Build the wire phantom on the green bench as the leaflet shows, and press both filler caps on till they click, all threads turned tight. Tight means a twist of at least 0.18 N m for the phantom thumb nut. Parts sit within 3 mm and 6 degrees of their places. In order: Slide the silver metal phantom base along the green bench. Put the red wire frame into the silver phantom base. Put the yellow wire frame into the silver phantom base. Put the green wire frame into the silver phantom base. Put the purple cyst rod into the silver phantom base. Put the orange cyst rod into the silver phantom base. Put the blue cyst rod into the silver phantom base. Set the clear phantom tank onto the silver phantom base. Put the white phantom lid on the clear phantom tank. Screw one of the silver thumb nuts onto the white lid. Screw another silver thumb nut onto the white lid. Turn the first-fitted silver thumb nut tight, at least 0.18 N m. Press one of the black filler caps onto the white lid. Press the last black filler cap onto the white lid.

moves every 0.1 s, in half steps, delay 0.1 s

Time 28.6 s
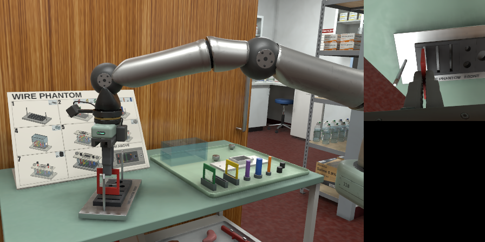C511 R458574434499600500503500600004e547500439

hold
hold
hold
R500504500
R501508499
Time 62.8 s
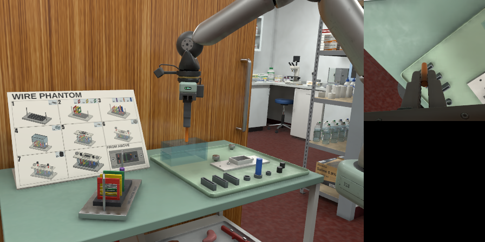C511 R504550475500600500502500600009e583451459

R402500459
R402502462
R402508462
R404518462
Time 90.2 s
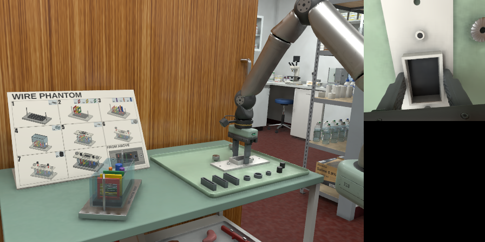C511 R559594532500600500446500584050e597460497

R468458473500490500500
R446456457500486500500
R432460445500482500500
R426466438500480500500
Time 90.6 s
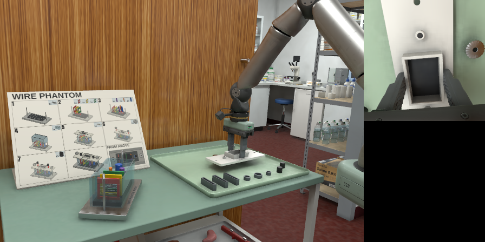C511 R552586526500600500440500580050e597456491

R424472436500478500500
R423474438500478500500
R423474438500478500500
R421476436500478500500
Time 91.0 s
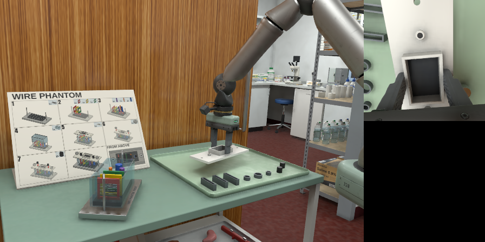C511 R533578510500600500427500568050e589455482

R423476435499480501500
R423476435499480501500
R423476438500478500500
R423476438500478500500
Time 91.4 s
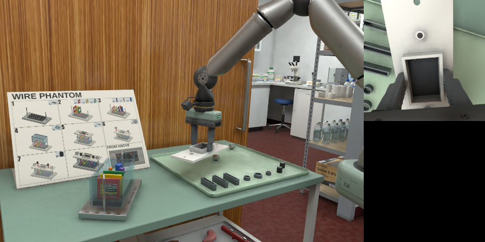C511 R518574497500600500418500557050e584457478

R423476438500478500500
R421476436500478500500
R421478436500480500500
R423476438500480503500
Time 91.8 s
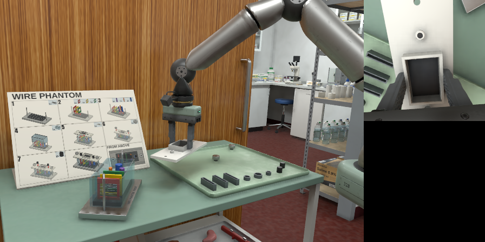C511 R500568483501600500409501542050e576462473

R423474435500478503500
R423476435500478500500
R421480436500478500500
R421480436500478500500
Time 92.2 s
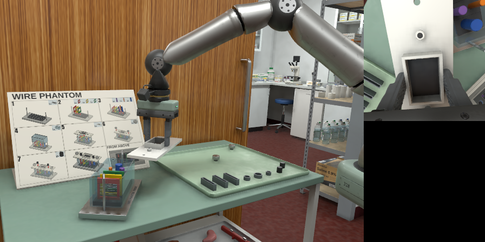C511 R483563468500600500403500526050e566470467

R421482436500478500500
R423488438500480503500
R434500447500482503500
R449512457500486500500
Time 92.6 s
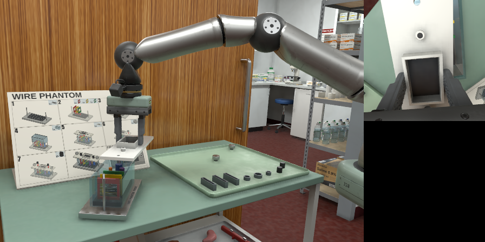C511 R466560454501600500400501509050e554485458

R470522476500492500500
R488524492
R499512501
hold
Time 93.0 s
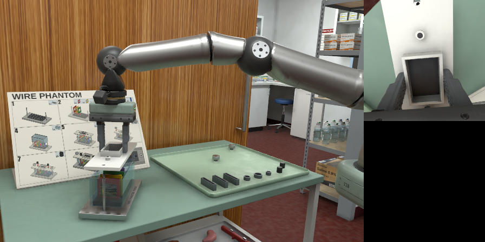C511 R458564448501600500400501502050e548498452

hold
hold
R500502500
R500508500
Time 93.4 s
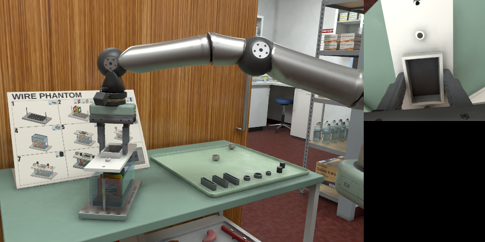C511 R458564448500600500400500502050e548498452

R500510500
R500510500
R501510499
R501510499
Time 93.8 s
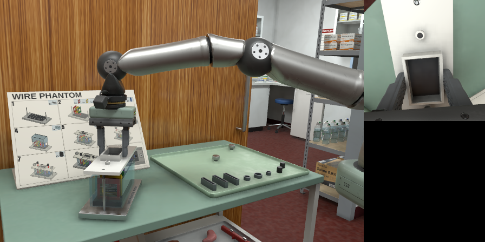C511 R458567448500600500400500503050e548499453

R500510500
R499514501
R500514500
R500512500
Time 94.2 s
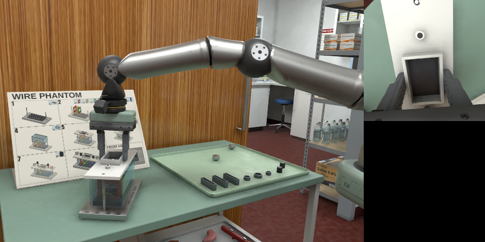C511 R458570448500600500400500502050e548500453

R500510500
R500510500
hold
hold
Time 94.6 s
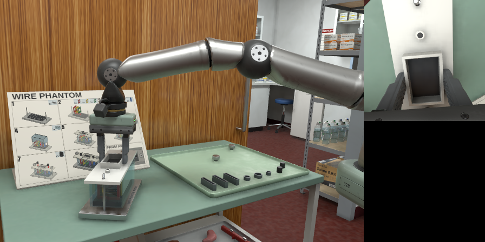C511 R458571448500600501400500502050e548500453

R501500501
R501496501
R501494501
R501496501
R501502501
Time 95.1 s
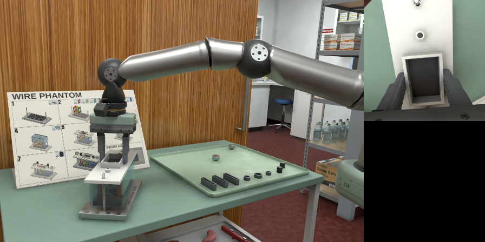C511 R458571448500600500400500503050e548500453

R500506500
hold
R500502500
R500504500
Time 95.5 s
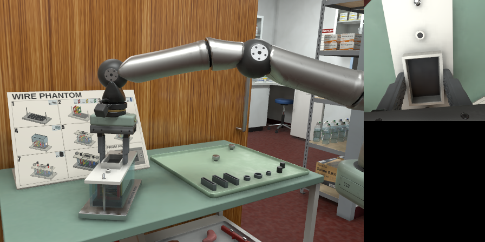C511 R458571448500600500400500502050e548500453

hold
R500504500
hold
hold
hold
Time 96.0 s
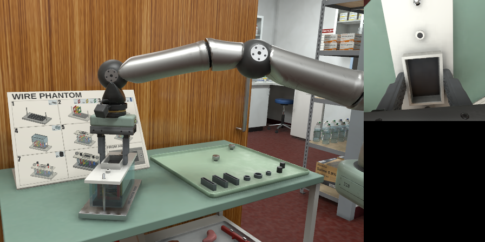C511 R458572448500600499400500502050e548500453

R500502500501500501510
hold
hold
hold
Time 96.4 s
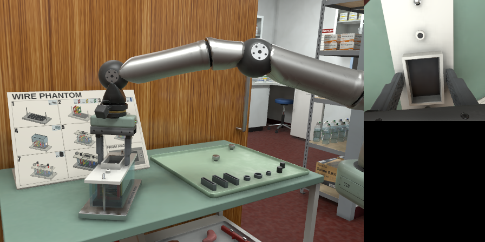C511 R458572448500600500400500502060e548499453

R501490501
R501474501
R508458509
R521446524500498500500
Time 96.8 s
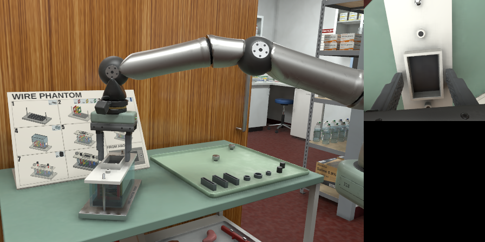C511 R459567449500600500400500502060e549496454

R539454546500494500484
R556474565499490499500
R565492576499490499500
R567504577500490500500
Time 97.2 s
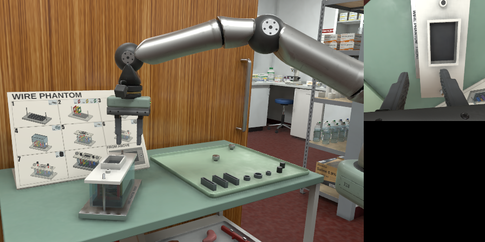C511 R470560462500600500400500496044e558480464

R568514576500490500500e548452556
R569520577501490499500
R568520579501490499500
R565520576499490499500
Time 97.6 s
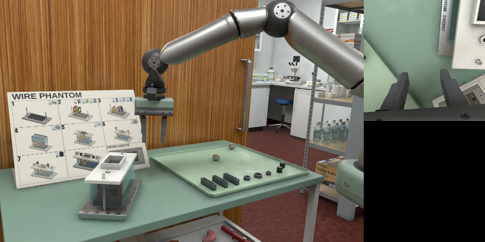C511 R484564478500600500401500489044e567472473

R567522577499490499500
R567522577500490500500
R565520576500490500500
R567520577500490500500
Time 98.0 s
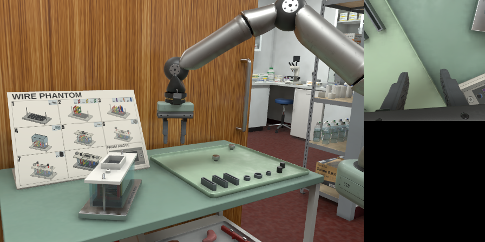C511 R499568495500600500402500481044e576466482

R568522579500490500500
R568522576500490500500
R565522576501490499500
R567522577501490499500
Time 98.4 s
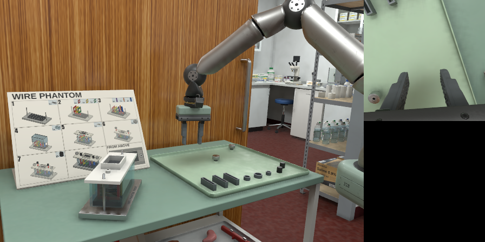C511 R515574514500600500404500473044e587464493

R567524577500492500500
R565528576500492500500
R561532571500490500500
R557536564500490500500
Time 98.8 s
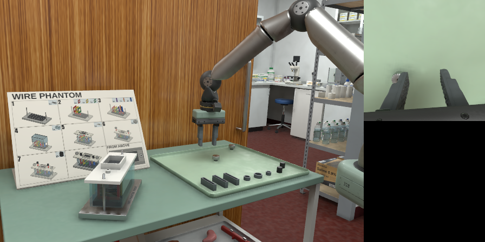C511 R530580531500600500406500466044e595466502

R544536549500494500500
R524532530
R511522512
R504510504
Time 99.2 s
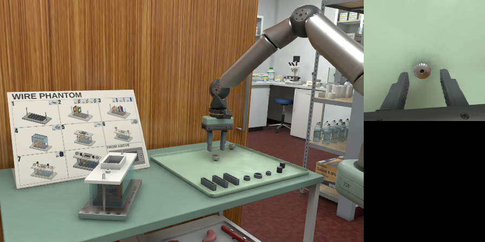C511 R536587539500600500407500463044e597469507

hold
hold
hold
R500514500500498500500
R500530500
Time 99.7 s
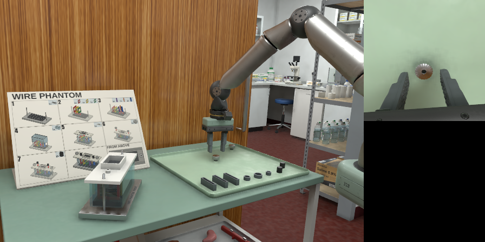C511 R536588539500600500407500463044e597469507

R500534500
R500528500
R500516500
hold
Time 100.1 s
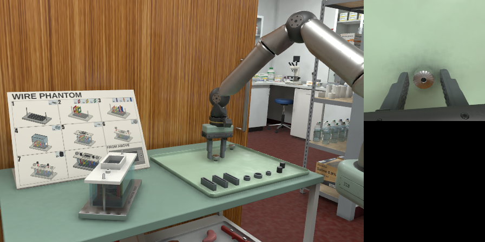C511 R536594539500600500407500462044e595473509

hold
R500500500500500500460
R500500500500500500460
R500500500500500500470
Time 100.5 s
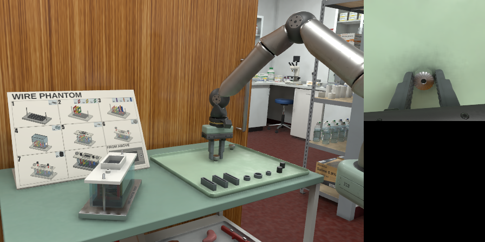C511 R536595539500600500407500462027e595473509

hold
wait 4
R497484494
R491468487500498500500
R478458466500490500500
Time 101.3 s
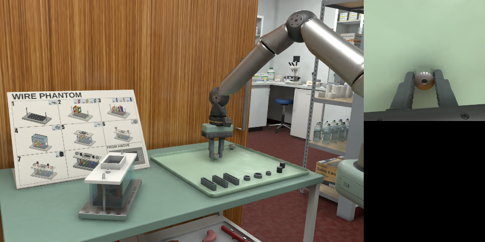C511 R536592538500600500407500462027e595472509

R462456445500484500500
R452460428499480499500
R446464422499478499500
R445470420500478500500
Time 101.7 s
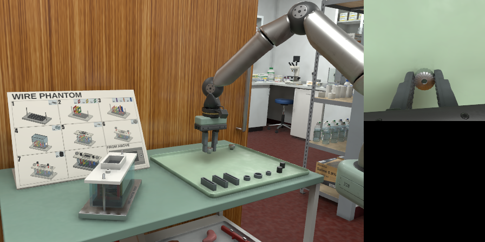C511 R525582523500600500414500449027e592466501

R444472419500478500500
R444472419500478500500
R444474419500476500500
R444474419500476500500
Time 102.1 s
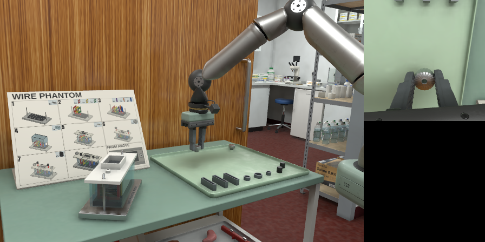C511 R515577507500600500423500436027e587465495

R442474417500478500500
R444474419500478500500
R444474419499476501500
R444476419499478501500
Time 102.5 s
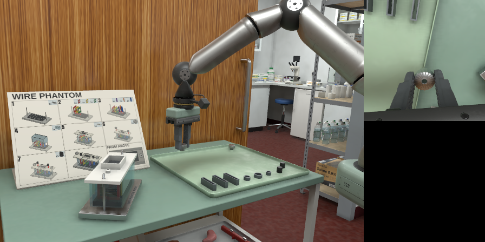C511 R502571489500600500436500423027e581465488

R444474419500478500500
R444474419500478500500
R444474419500478500500
R444474419500476500500
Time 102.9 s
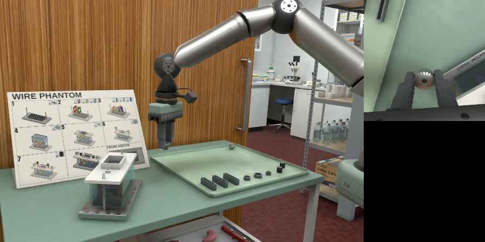C511 R490565470500600500450500414027e573469480

R442474417500476500500
R444474419501478501500
R444476419500478503500
R445476418499478501500
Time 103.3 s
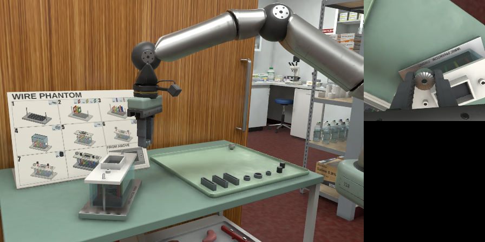C511 R475558450500600500468500405027e561477468

R444478419500476500500
R442482417500476500500
R444488419500478500500
R451498431501482501500
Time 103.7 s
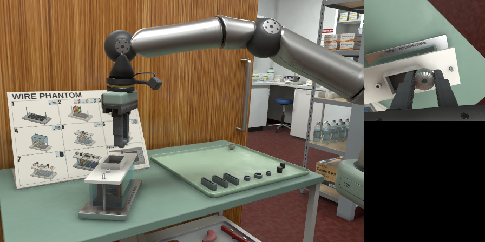C511 R464554434500600500484500401027e553486457

R462512445501486501500
R479522471500492500500
R492526491500496500500
R499514501
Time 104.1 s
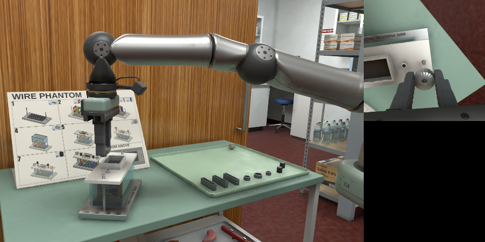C511 R458558424501600500493500400027e546503441

hold
hold
hold
R500508500
R500520500
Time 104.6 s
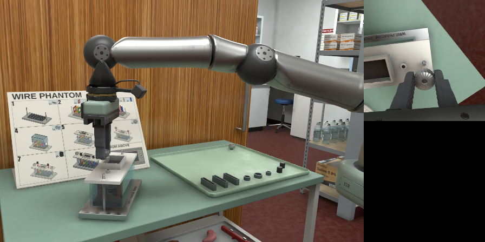C511 R458559424500600500493500400027e546503441

R500528500
R500528500
R500526500
R500520500
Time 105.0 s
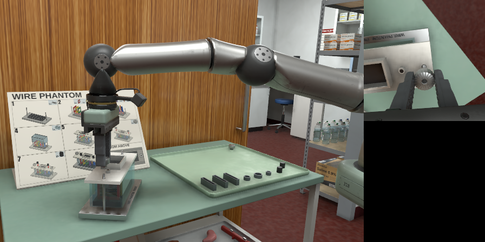C511 R458564424500600500493500400027e546504442

R500514500
R500510500
R500508500
R500506500
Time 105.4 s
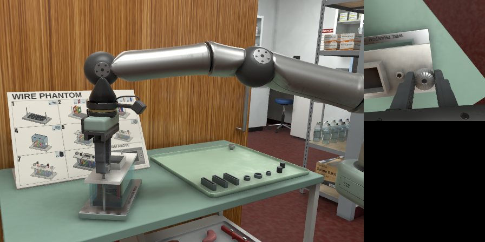C511 R458568424500600500493500400027e546505443

R500504500
hold
hold
R500504500
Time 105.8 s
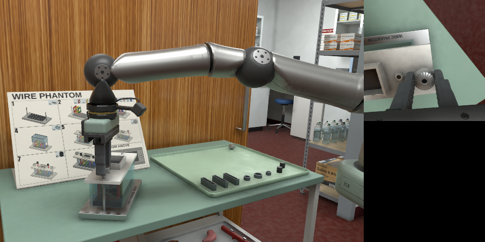C511 R458569424500600500493500400027e546505443

R500506500
R500506500
R500504500500504500500
R499502499500524500500
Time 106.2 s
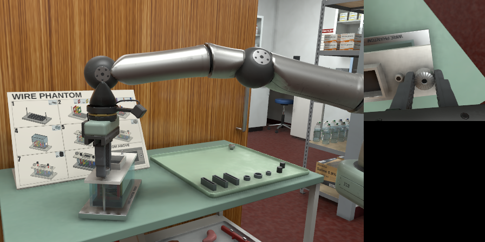C511 R458570424500600500493500400027e546505444

R499502499500550500500
R499502499500576500500
R500502500500596500500
R499502499500604500500
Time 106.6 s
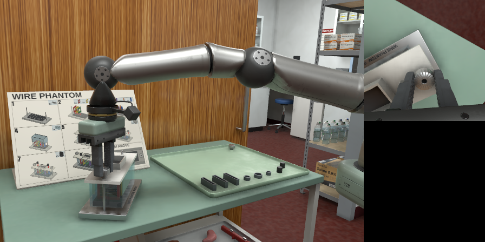C511 R458570424500600500450500414027e546505443

R499502499500606500500
R499502499500606500500
R499502499500604500500
R499502499500604500500
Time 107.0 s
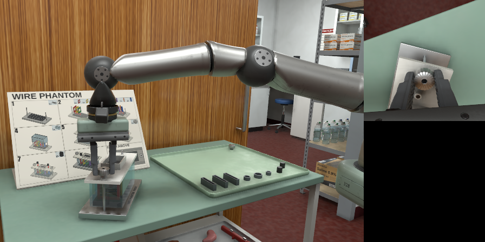C511 R458570424500600500402500478027e546504441

R499502499500604500500e500500500
R499502499500604500500
R499502499500604500500
R499502499500606500500
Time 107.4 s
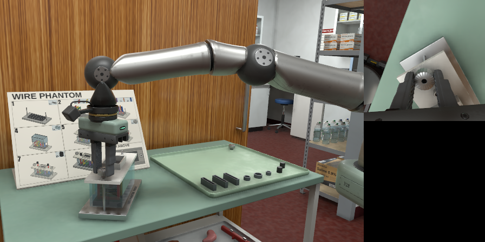C511 R458570424500600500422500563027e546503440

R499502499500606500500
R499502499500604500500
R499502499500604500500
R499502499500604500500
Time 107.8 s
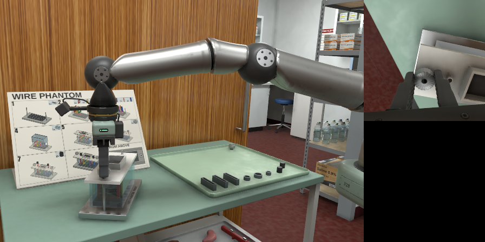C511 R458570424500600500483500598027e547503439

R499502499500604500500
R499502499500606500500
R499502499500606500500
R499502499500604500500
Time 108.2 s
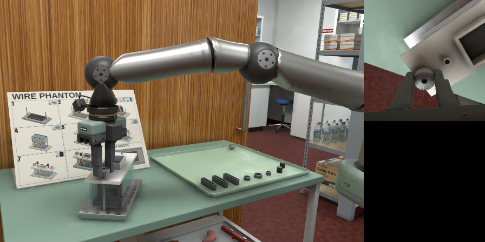C511 R458570424500600500560500580027e547502437

R499502499500604500500
R499502499500606500500
R499502499500604500500
R499502499500604500500
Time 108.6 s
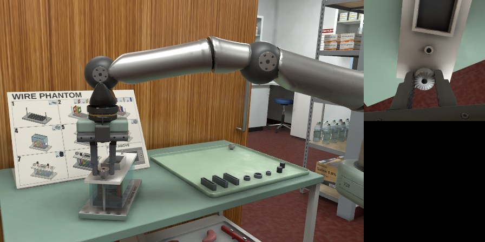C511 R458570424500600500599500512027e547502435

R499502499500606500500
R499502499500604500500
R499502499500602500500
R499502499500586500500
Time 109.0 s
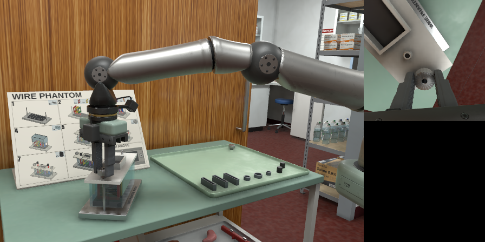C511 R458570424500600500578500437027e547502433

R499502499500562500500
R499502499500534500500
hold
hold
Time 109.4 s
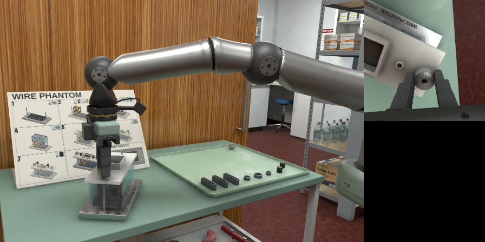C511 R458570424500600500547500412027e547502432

R499502499500474500510
R499502499500446500508
R500502500500422500500
R501500501500406500500e501496516
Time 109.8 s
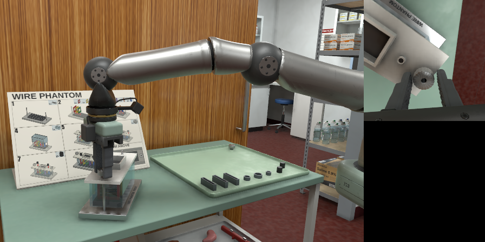C511 R458570424500600500576500435035e547502433

R501500501500398500500
R499498501500396500500
R499498499500396500500
R500500500500398500500
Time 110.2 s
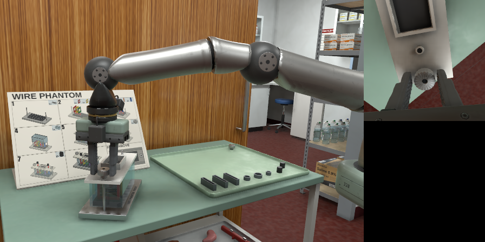C511 R458570424500600500600500498035e547502435

R501500501500396500500
R500500500500396500500
R500500500500396500500
R500500500500396500500
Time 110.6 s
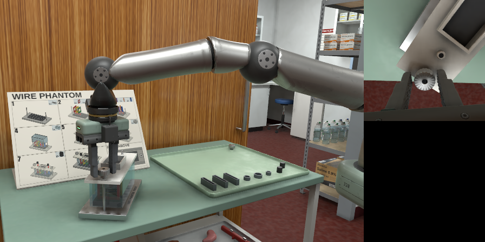C511 R458570424500600500563500578035e547502437

R500500500500396500500
R500500500501398499500
R500500500501398499500
R500500500500396500500
